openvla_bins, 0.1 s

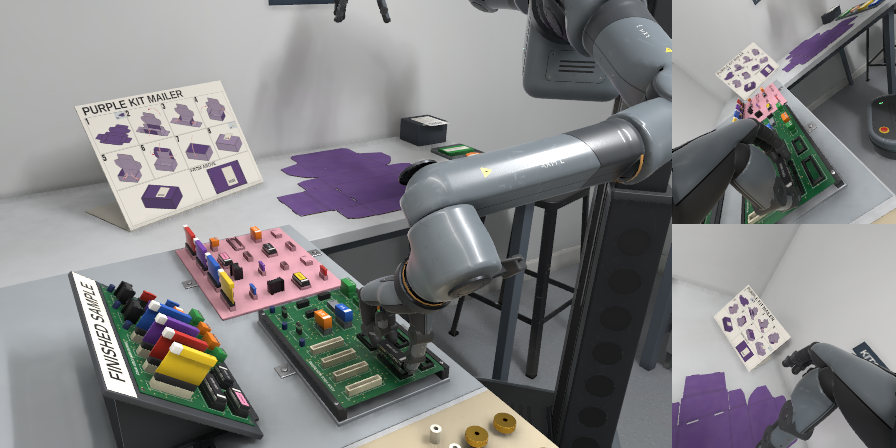R 63 -498 1378, 0 91 41, -96 -11 26, 96, tips 17 -13 122, 29 106 123, 6 107 125, -18 107 121. L 78 158 730, 0 89 45, 50 39 -78, 42, tips 16 -17 124, 26 -72 124, 6 -80 125, -14 -43 56. Base. Camera 1342, 0 -91 -41

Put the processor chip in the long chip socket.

128 128 128 128 128 128 255 128 128 128 128 128 128 128 128 128 128 128 128 128 128 128 128 128 128 73 128 128 128 128 128 128 128 128 128 128 128 128 128 128 128
